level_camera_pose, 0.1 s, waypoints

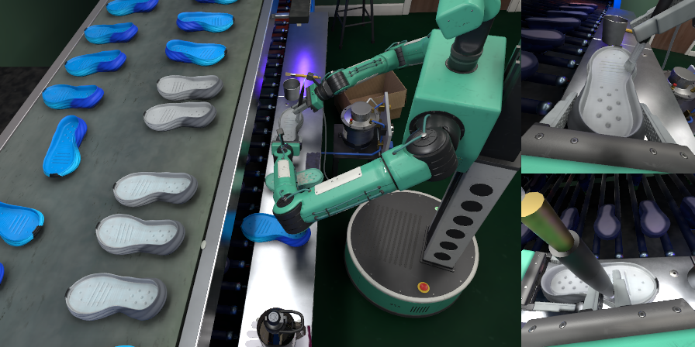R 28 1115 1204, -80 60 2, 0 -3 100, 15. L -13 1199 1118, 11 41 91, 99 1 -12, 93. Base. Camera 1920, -8 78 62, 99 11 0
R507779551420560502500497600015 L497800530511541591599501488093 B500500500

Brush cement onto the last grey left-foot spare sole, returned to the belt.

R500778526421561501500498600000 L497800530511540591599501487092
